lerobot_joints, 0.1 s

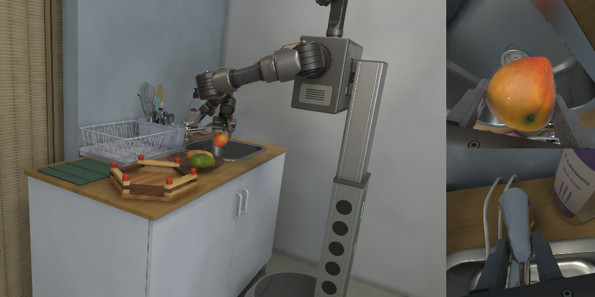R joints 87 15 -121 56 -33 -9 -49, 784 -202 970, 59 6 -81, 11 -99 0, 28. L joints 70 11 -93 90 -52 -31 100, 541 -45 937, 32 -39 -86, 81 58 3, 72. Torso joints 860. Base. Camera -288 1507 1311, 45 -86 -24, -87 -48 9
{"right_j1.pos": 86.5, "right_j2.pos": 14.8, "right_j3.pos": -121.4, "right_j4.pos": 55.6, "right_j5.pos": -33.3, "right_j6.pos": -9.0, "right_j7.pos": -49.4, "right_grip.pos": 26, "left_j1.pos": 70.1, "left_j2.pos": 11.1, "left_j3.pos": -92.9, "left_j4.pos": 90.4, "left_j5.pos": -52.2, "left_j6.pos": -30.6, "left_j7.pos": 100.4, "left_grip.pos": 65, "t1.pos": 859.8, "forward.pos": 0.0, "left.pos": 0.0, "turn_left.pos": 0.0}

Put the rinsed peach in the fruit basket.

{"right_j1.pos": 86.1, "right_j2.pos": 14.5, "right_j3.pos": -121.4, "right_j4.pos": 55.0, "right_j5.pos": -33.6, "right_j6.pos": -8.1, "right_j7.pos": -49.5, "right_grip.pos": 0, "left_j1.pos": 74.1, "left_j2.pos": 19.1, "left_j3.pos": -92.4, "left_j4.pos": 99.8, "left_j5.pos": -58.6, "left_j6.pos": -28.7, "left_j7.pos": 103.7, "left_grip.pos": 63, "t1.pos": 860.2, "forward.pos": -0.1, "left.pos": 0.0, "turn_left.pos": 0.0}
